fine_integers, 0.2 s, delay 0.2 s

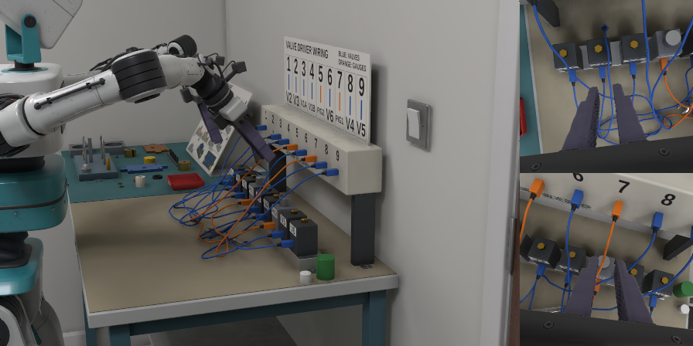R 598 -69 230, 61 14 -78, 23 -97 0, 23. L 527 275 205, 32 3 -95, 11 -99 1, 20. Base. Camera 264 -1794 626, 18 95 -24, 98 -19 -2
59844,-6934,23026,-28752,-3362,-10092,2289,52733,27467,20499,-30829,-1796,-5144,1988,0,0,0

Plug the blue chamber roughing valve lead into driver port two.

57149,-16389,22281,-29049,-4672,-8413,4189,55178,26911,13555,-30862,-1514,-4884,1988,2,1,0
